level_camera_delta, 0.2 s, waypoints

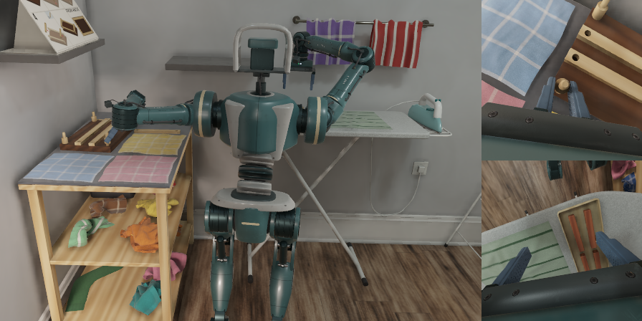R 270 410 1858, 0 100 0, -99 0 10, 110. L -540 605 1642, -59 80 -13, -22 0 98, 22. Base. Camera 660, 1 39 92, 100 -3 0

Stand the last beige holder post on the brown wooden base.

R499499500500500500500 L499511499500500498489 B500500500
